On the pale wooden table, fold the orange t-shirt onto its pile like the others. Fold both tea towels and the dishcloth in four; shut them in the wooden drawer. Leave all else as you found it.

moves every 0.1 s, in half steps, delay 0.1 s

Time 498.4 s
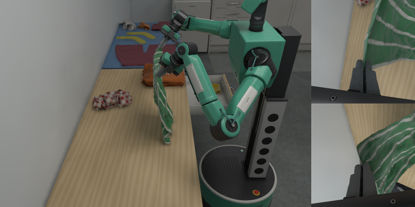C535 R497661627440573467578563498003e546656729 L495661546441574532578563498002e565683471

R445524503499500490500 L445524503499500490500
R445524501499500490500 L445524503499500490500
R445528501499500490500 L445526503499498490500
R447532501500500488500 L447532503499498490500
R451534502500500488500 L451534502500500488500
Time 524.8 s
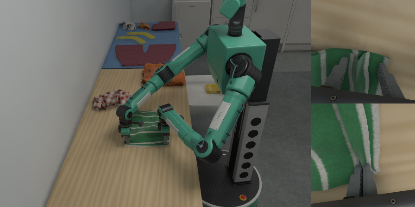C535 R449777554500600499497499400003e507703625 L506774555500600505497505400053e551715471

hold
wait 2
L500502502
hold
L500500502500500498500
hold
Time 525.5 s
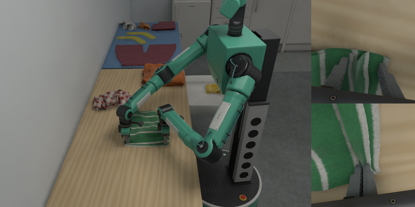C535 R449777554500600499497499400003e507703625 L506775555500600505497505400053e551715471

hold
L502500500
L502508502
L502514502
L500516502
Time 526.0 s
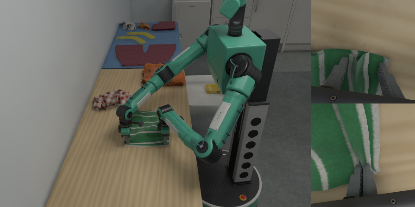C535 R449777554500600499497499400003e507703625 L506776555501600505497505400053e551715471

L500516502
hold
L502510502502500500500
L502506502
hold
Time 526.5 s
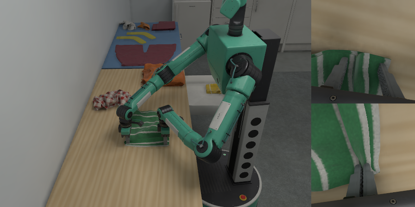C535 R449777554500600499497499400003e507702625 L506777555500600504498504400053e550716472

hold
L502504502
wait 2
L502506502502500500494
L501504504
L501504506502500500494
L501504508
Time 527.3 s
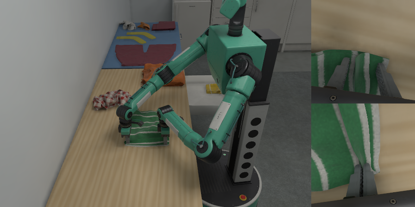C535 R449777554500600499497499400003e507702625 L506777555500600505498505400047e551716472

L503504508502500500494
hold
L503504506502500500494
L503504508
L503506508500500498493
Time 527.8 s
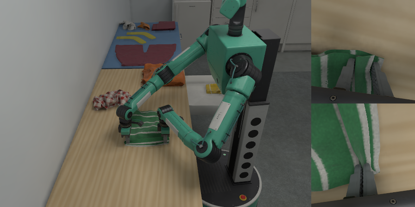C535 R449777554500600499497499400003e507702625 L505777556500600505498505400030e550716472

L503504508
L501506506500500500493
L501506506
L503504504500500500494
L503504506
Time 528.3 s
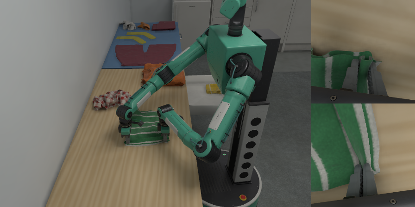C535 R449777554500600499497499400003e507702625 L505777557500600506497506400017e550717473

L503506506500500498493
hold
L504506502
L504506502498500500500
hold
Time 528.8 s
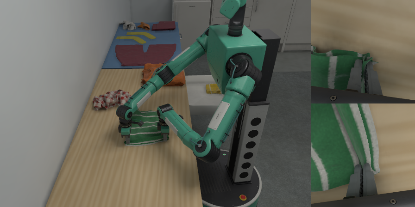C535 R449777554500600499497499400003e507702625 L505776558500600506497506400006e549717474

hold
hold
hold
L504504502
hold
hold
L504506501
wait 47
R501496504 L506496501498500500500
R501482506 L506484501496500499500
R499466508500500498500 L506468501492500501500
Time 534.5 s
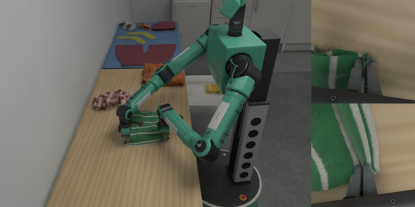C535 R449776554500600499497499400003e507703625 L506776558500600505498505400005e549717474

R499452510 L506456503492500501495
R500448514 L505452507492502499500
R500448518498500502500 L505454509494502499500
R499452522496500501500 L504456515494500499500
R499454526496500499500 L503458521494500499500
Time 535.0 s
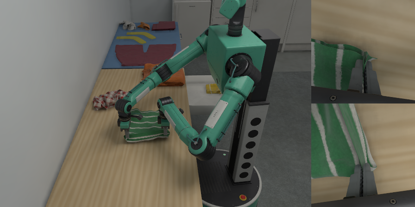C535 R449766556501600499497499400003e504701632 L506765559500600499497499400004e544714475

R498456528496500499500 L503458525
R500458528496500501500 L505460525496500499500
R501466524e492492533 L505468521
R500476518e491488519 L504478517496500499500
R499484510 L503488508e485490508
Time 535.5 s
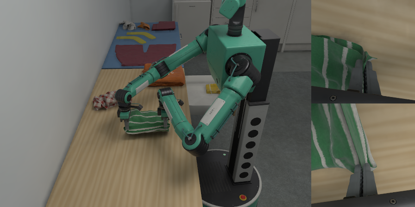C535 R449756562501600496497496400003e501701642 L506755564500600495497495400004e538712480

R499492504498500500500
L504498502
hold
hold
hold
R500490512498502502500 L503492508e489492507
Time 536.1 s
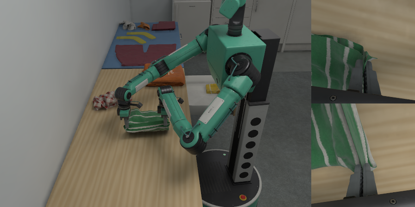C535 R449754563501600495498495400003e500700644 L506754565500600494497494400004e536711481

R501482524 L504486519498500500500e474482515
R503476539496500503500 L502478533494500499500e458474527
R504472547494500503500 L501474538494500499500e451468536
R503472553492500501500 L500474544494498501500e446462541
R505476553492500501500 L500480546492498501500e448462546
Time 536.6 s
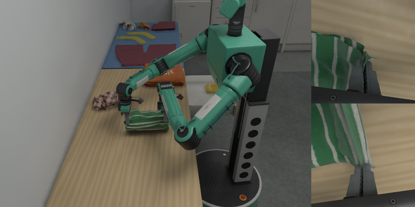C535 R450750570499600492497492400003e500701653 L506750571500600491497491400004e528705486

R505484555492500501500 L502486549492500501500e449462552
R505490555490500501500 L502490551492500499500e450460556
R503496555490500501500 L502496551490500499500e454462563
R503498553488500500500 L501500553488500500500e457462567
R503500553488500500500 L503502553488500500500e460462572
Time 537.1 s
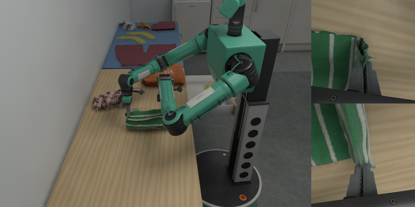C535 R450747584499599483497483401003e503704670 L506747583500599483497483401004e515695500

R503504553488500500500 L505502553488500500500e464462574
R503506553488500500500 L503502553488500500500e468462575
R504506551488500500500 L504504551490500501500e472460575
R502512549488500500500 L504512549490500501500e479464572
R502520545488500500500 L504520547490500501500e484468577
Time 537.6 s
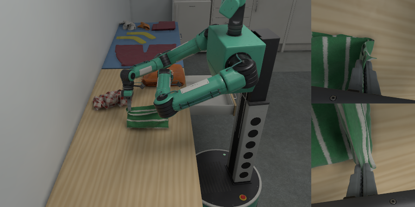C535 R451748598499596472497472404003e509707686 L506748598500596472497472404004e506685521

R503526543490500501500 L503526543490500501500e490476575
R503530541490500501500 L503530541490500501500
R501532536490502501500 L503534537490500501500
R504538535490502501500 L504538535490500501500
R504540533490500501500 L502540533490500501500
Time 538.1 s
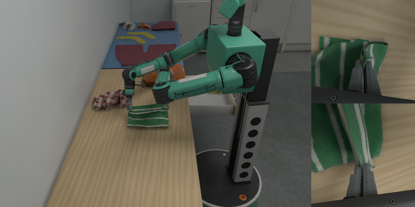C535 R451756610498593462497462407003e517711697 L507756610499593463498463407004e504681540

R502540531490500501500 L502540529492500501500
R502544529492500501500 L503544527492500501500
R501544524494500501500 L501544522492500501500
R500534514494500501500 L502534516494500501500
R503526508 L503524508
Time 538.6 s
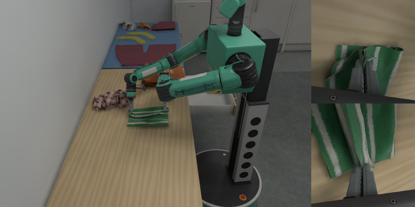C535 R451768618498589455498455411003e525716702 L507768618499589455498455411004e509688555

R504512502 L504512502
hold
L501498496498500500500
hold
hold
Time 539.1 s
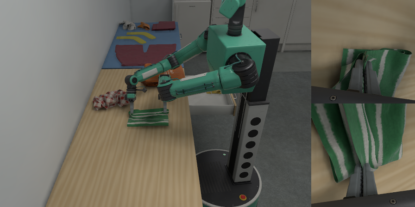C535 R452771620498589454498453412003e526717702 L507771619499588453498453412004e510690557

R500498498498500500500
hold
R502498498
L502498496
hold
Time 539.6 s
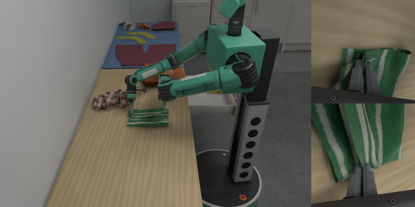C535 R451771620498588453497453412003e526717702 L507771619499588453498453412004e510690558

hold
hold
R502496498504500501513 L502496496504500501511
R502494496510500499528 L502492496508502501526
R501492494510500499500 L501492496510502499500
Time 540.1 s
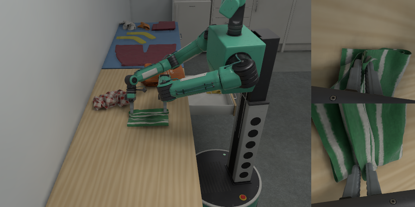C535 R451771620498589454498454411022e526717702 L507771618499589455498455411018e510689557

R501492494510500499500 L500494498510500499500
L502496498
hold
hold
hold
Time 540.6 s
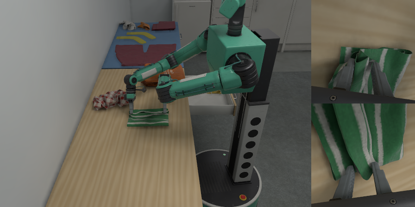C535 R451770619499592460497460409031e524716701 L507770618499591460497460409030e508689553

hold
hold
R502498496
R503498494
R503498494
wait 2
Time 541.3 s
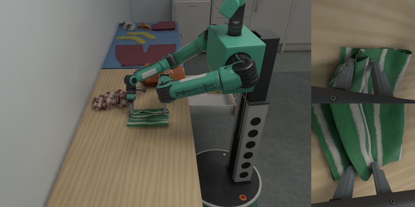C535 R451770619499591460497460409031e523716700 L507770618499591459497459409030e509689553

R504498499502500500509 L502498498502500500510
R504494497508500499500 L502496498508500501500
R504490497514500500527 L500492498514500500527
R505490495522498501500 L500492498522500499500
R504494497528498500507 L500494500528500500506
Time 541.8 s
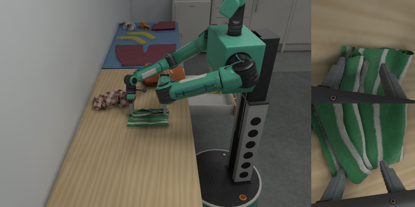C535 R452769618499594466497466406058e522715699 L507769618499594466497466406058e508688549

R504502499531500498500 L500502502530500500500
R502510502531500498500 L501508504530500500500
R503516510528500500500 L503514508530500500500
R502516514524500501495 L502514514526500499496
R503512525516500500500 L503510525516500500500
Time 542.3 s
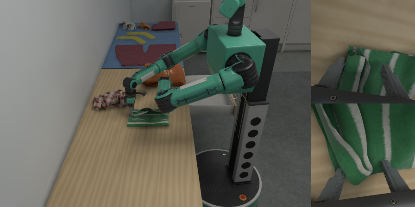C535 R452772620500600493498493400063e515712693 L507772620500600493497493400061e507691535

R504504535508500499497e498488514 L504502535508500501497
R503500541504500501500 L503500541504500501500
R503498541504500501490 L503500541502500500490
R503498539502500500491 L503498537502500500500
R503498539502500500490 L502498533502500500490
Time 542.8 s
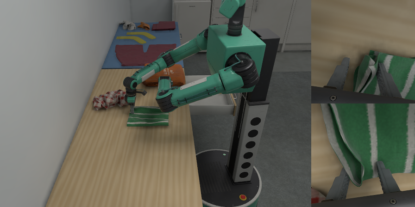C535 R452773629500600500498500400047e516710696 L507773630500600499497499400047e509694539

R503498537 L502498529
R501496536500500500491 L503496527500500500493e507508527
R502486533 L503488527
R503478527 L503478521
R502466514 L502468512
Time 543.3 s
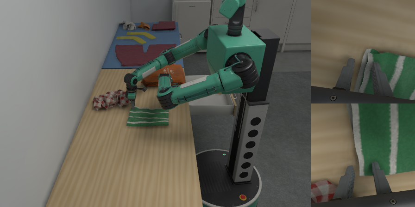C535 R453772639500600500498500400031e519708703 L507771638500600500497500400030e510695547

R501460504500500500504 L502462502500500500504
R503458494 L502458496
R503458492 L503458492500500500507
R501458490 L502460488
R502460488500500500505 L502458486
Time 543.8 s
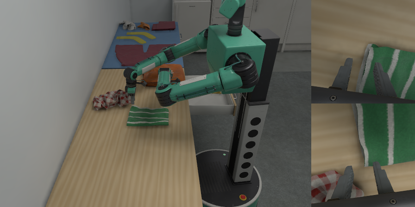C535 R453762640500600500498500400035e518705706 L507761638500600500497500400037e508690547

R502460486 L502460486
R502460486 L502462486500500500503
R504468488 L502470488
R501478490 L501478492
R501488494 L502488496
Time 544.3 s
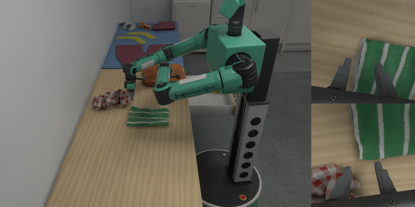C535 R453753637500600500498500400040e516703705 L507752635500600500497500400040e505685543

hold
hold
R503498480500500500503e490496487 L502498482
R503498462502500500505 L501500462502500500505
R503500442 L500500441
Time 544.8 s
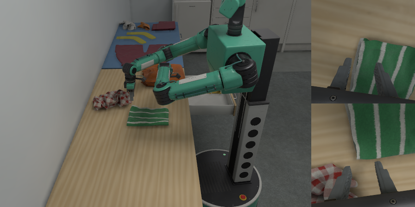C535 R452752634500600499498499400045e515702704 L507751633500600500497500400043e505684542

R503500432500500500504 L501502430500500500503e500506436
R501500428500500500500 L501504428
R503502428 L501506430500500500500
R503506428 L499510429
R503512430 L499516427
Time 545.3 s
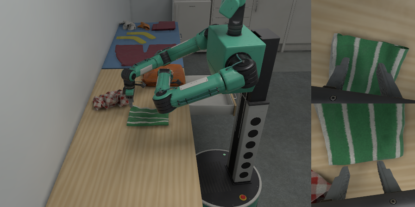C535 R452753616500600500498500400049e509704691 L507753615500600500497500400048e505684525

R502524438 L501526434
R503536444 L500536439500500500503
R504548450 L501548446
R504552456 L498550453
R502544468 L500544466
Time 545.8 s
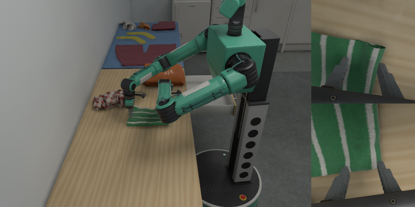C535 R453763600500600500498501400049e507708677 L506763598500600501497501400051e508687509

R503528480 L499530478
R501514492 L501514490
hold
hold
hold
hold
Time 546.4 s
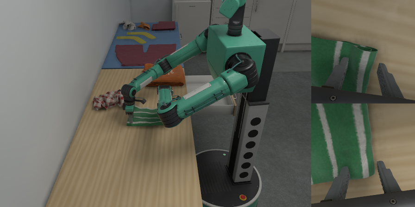C535 R452768597500600500498500400049e507710672 L506768594500600500497500400051e511689504

hold
R502498502 L502500502
hold
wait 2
R500508502504502501505 L502508500504500501503
R499518504506502501508 L502518500506500501507
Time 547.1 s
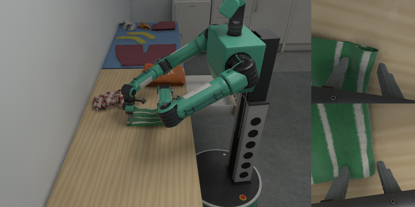C535 R452768597500600500498500400049e508710672 L506768595500600501497501400051e511689505

R498524504508500499500e494496483 L502522498508500501500
R498520504508500499500 L500520498508502501500
R498512502 L502512498
hold
hold
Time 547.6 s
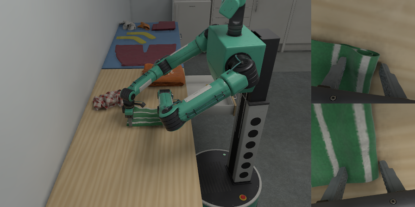C535 R451774598501600506497506400057e507710669 L506773594500600506496506400058e513693502

hold
R502502500 L500502500
R502510500 L500510500
R502514502 L502516502
R502514502 L502514502
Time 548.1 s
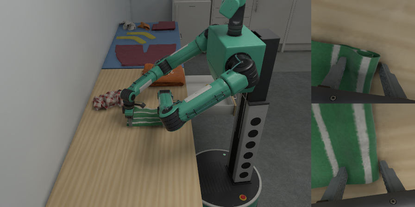C535 R451775598500600506497506400057e507711669 L506775595500600506497506400058e513693502

R504512502 L502510500
R504508501 L502506500
R504506501 L502506500
hold
L502504500
